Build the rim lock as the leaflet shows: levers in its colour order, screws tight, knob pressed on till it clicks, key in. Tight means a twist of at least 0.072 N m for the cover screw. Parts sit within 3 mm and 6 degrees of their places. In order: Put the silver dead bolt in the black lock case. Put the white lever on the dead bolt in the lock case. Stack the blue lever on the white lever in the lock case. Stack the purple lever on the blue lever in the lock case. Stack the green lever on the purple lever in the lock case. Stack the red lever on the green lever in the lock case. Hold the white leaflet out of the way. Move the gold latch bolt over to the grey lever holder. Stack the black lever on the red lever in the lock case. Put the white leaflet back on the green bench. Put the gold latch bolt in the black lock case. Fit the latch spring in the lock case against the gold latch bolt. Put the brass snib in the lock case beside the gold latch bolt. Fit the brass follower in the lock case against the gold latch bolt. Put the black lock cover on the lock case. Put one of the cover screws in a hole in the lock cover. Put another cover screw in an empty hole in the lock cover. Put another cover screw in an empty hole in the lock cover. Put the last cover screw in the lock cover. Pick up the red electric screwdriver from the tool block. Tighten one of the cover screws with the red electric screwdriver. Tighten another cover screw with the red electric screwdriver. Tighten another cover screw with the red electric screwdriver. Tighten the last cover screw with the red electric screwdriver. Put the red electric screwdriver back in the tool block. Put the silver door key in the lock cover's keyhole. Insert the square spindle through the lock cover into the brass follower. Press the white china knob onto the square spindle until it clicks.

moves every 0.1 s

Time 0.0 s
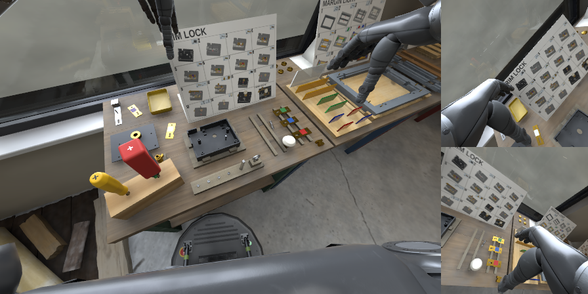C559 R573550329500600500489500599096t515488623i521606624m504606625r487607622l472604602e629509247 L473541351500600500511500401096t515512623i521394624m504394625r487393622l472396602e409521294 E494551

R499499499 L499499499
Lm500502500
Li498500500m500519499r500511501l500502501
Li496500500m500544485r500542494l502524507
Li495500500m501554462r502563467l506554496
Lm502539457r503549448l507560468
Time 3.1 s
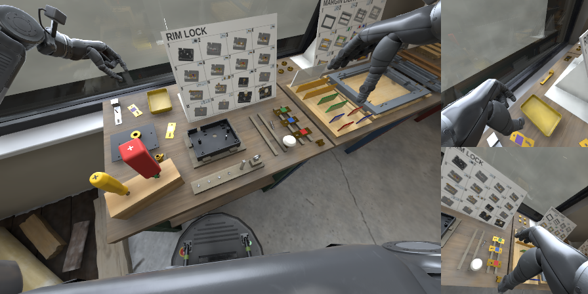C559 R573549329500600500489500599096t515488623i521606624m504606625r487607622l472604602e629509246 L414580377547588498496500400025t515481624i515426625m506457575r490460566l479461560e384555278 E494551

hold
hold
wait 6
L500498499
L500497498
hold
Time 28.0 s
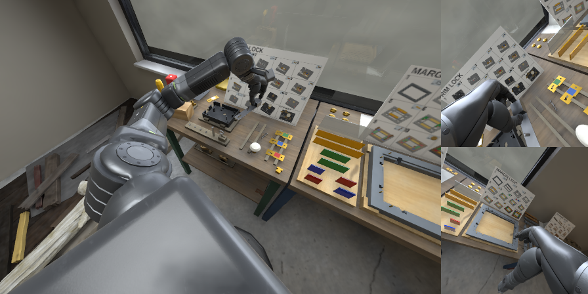C553 R627553238500600500574500567096t515488623i521606624m504606625r487607622l472604602e591507144 L534593381500600500426500433012t514472624i515435625m507455562r490457556l478459551e444574351 E548551

hold
hold
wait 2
L500494500
L500488500
L500481499
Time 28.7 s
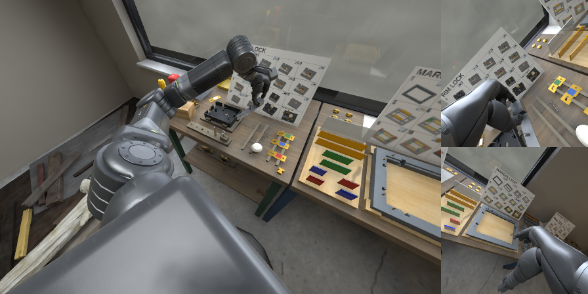C553 R627553237500600500575500567096t515488623i521606624m504606625r487607622l472604602e590507144 L535591381500600500425500433012t514472624i515435625m507455562r490457556l478459551e445573352 E549551

L499477499
L500479499
L500485499
L500492499
hold
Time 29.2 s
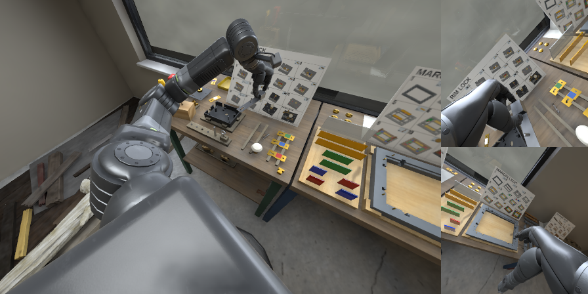C553 R627553237500600500575500567096t515488623i521606624m504606625r487607622l472604602e590507144 L535583381500600500426500433012t514472624i515435625m507455562r490457556l478459551e448571354 E549551

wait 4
L500499500
hold
hold
hold
L497501501500497500500
L493503504500492500500
L485506508500486500500
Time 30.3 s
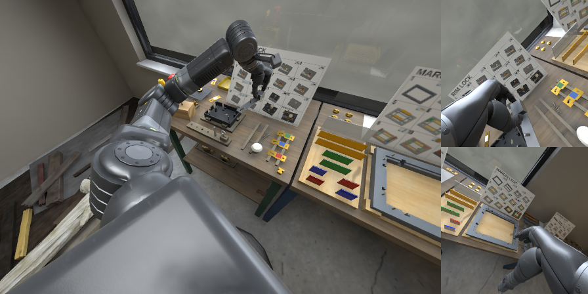C553 R627553237500600500575500567096t515488623i521606624m504606625r487607622l472604602e590507144 L534584382500600500429500430012t514472624i515435625m507455562r490457556l478459551e447571353 E549551

L479509512499480500500
L472514515499473500500
L469516517499469500500
L467517519500467500500
L467517519500467500500
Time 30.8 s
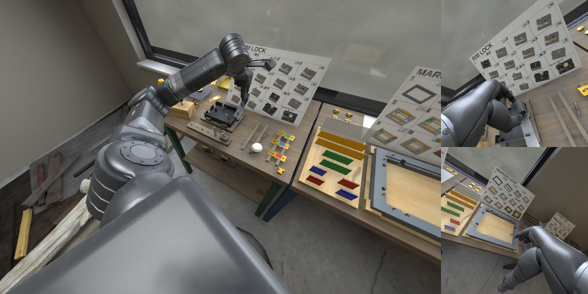C553 R627553237500600500575500567096t515488623i521606624m504606625r487607622l472604602e590507144 L520592390501600499469499405012t514472624i515435625m507455562r490457556l478459551e439571351 E549551

L466517519499467500500
L467517519499467500500
L467517518500467500500
L467518518500467500500
L467517519500467500500e500503499
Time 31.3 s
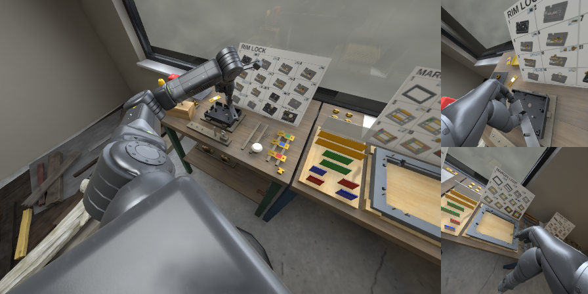C553 R627553237500600500575500567096t515488623i521606624m504606625r487607622l472604602e590507144 L502602400503600499528499404012t514472624i515435625m507455562r490457556l478459551e436573349 E549551

L468517519499467500500
L467517518500467500500
L469517517500469500500
L473516515500473500500
L479515511500479500500
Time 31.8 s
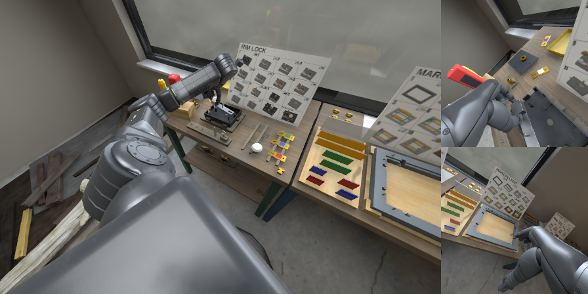C553 R627553237500600500575500567096t515488623i521606624m504606625r487607622l472604602e590507144 L486611409504600501575498434012t514472624i515435625m507455562r490457556l478459551e438576349 E549551

L486514507500486500500
L492513504500492500500
L496510502501496500500
L499508500
L501505499
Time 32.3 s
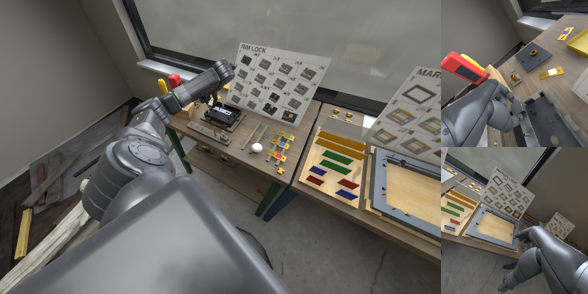C553 R627553237500600500575500567096t515488623i521606624m504606625r487607622l472604602e590507144 L482618412504600502584498446012t514472624i515435625m507455562r490457556l478459551e440579348 E549551

L501503499
hold
hold
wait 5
L501499499499499500500
L501500497498498501500
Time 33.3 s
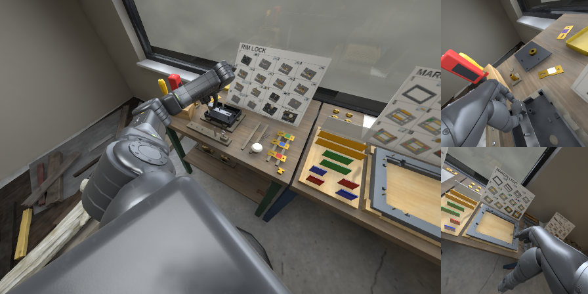C553 R627553237500600500575500567096t515488623i521606624m504606625r487607622l472604602e590507144 L482620411504600501584498446012t514472624i515435625m507455562r490457556l478459551e440580348 E549551

L502501497499498502500
L501502498500498501500
L500502499500498500500
L500501499500497500500
hold
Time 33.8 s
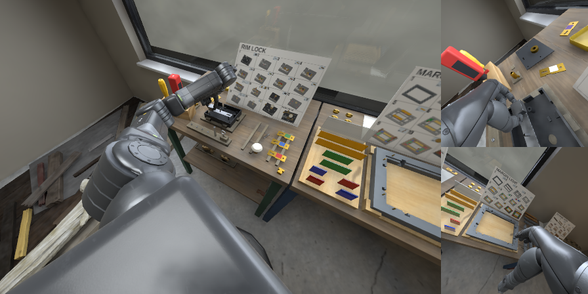C553 R627553237500600500575500567096t515488623i521606624m504606625r487607622l472604602e590507144 L482621411502600500586498449012t514472624i515435625m507455562r490457556l478459551e442581348 E549551

L500499500500501500500
L500499500500503500500
L500500499500504500500
L500500499500503500500
L500499500500503500500
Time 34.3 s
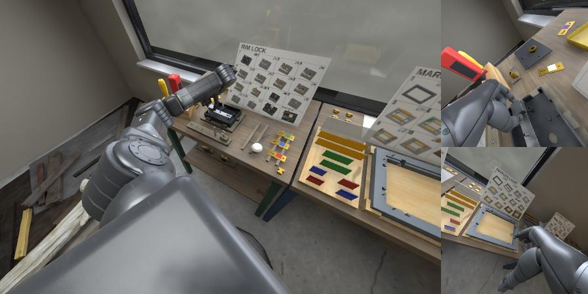C553 R627553237500600500575500567096t515488623i521606624m504606625r487607622l472604602e590507144 L482622411502600500584499446012t514472624i515435625m507455562r490457556l478459551e441581348 E549551

hold
L500499499500499500500
L500499499500497500500
L500499500500497500500
L500500500500497500500
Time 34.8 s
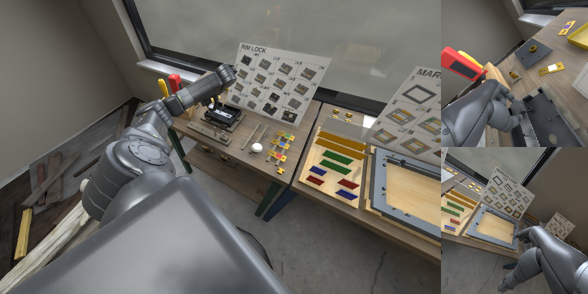C553 R627553237500600500575500567096t515488623i521606624m504606625r487607622l472604602e590507144 L482622411502600500585499447012t514472624i515435625m507455562r490457556l478459551e441581348 E549551

L500500499500497500500
hold
L500499499500500500500t503481494
L500499500500502500500
L500499500500504500500
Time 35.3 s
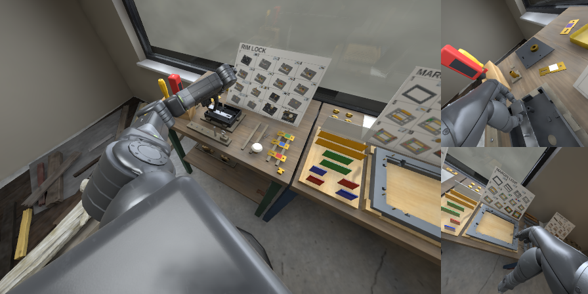C553 R627553237500600500575500567096t515488623i521606624m504606625r487607622l472604602e590507144 L482623411501600500586499448012t514472624i515435625m507455562r490457556l478459551e442581348 E549551

L500499499
L501500499500500499500
L501500500
L500501500500499500500
L500501499
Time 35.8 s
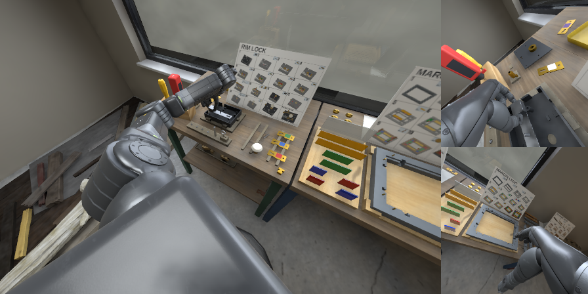C553 R627553237500600500575500567096t515488623i521606624m504606625r487607622l472604602e590507144 L482623411502600500585498447012t514472624i515435625m507455562r490457556l478459551e441581348 E549551

L500502499
hold
hold
hold
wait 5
L501499500500500501500
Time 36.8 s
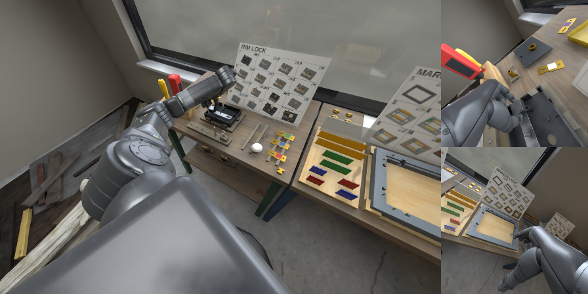C553 R627553237500600500575500567096t515488623i521606624m504606625r487607622l472604602e590507144 L482624411502600500585499447012t514472624i515435625m507455562r490457556l478459551e442582348 E549551

L501500500499500503500
L501501500499500504500
L501502500
L501503499
L500502499
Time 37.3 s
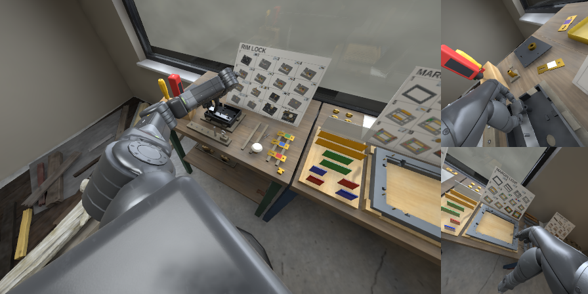C553 R627553237500600500575500567096t515488623i521606624m504606625r487607622l472604602e590507144 L482626411497600499585502447012t514472624i515435625m507455562r490457556l478459551e444583348 E549551

L500501499
L500501499
L500501500
L500500500
L500500499e500497502
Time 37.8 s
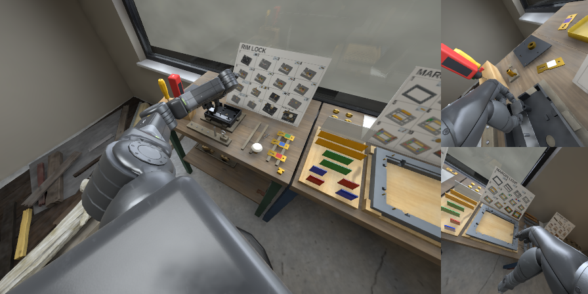C553 R627553237500600500575500567096t515488623i521606624m504606625r487607622l472604602e590507144 L482627411498600499585502447012t514472624i515435625m507455562r490457556l478459551e444583348 E549551

L501500499
hold
L500500499
hold
L500500500
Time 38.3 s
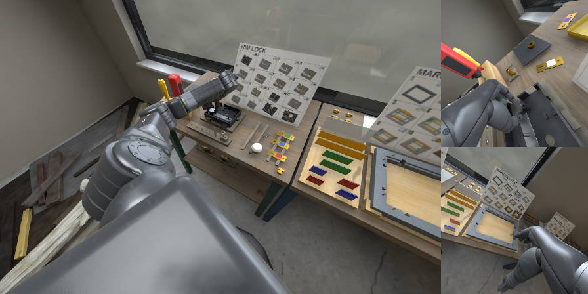C553 R627553237500600500575500567096t515488623i521606624m504606625r487607622l472604602e590507144 L482628411498600499585501447012t514472624i515435625m507455562r490457556l478459551e443582348 E549551

hold
hold
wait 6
L500499499500499500500t504481494
L499499498
L498498498500499500500
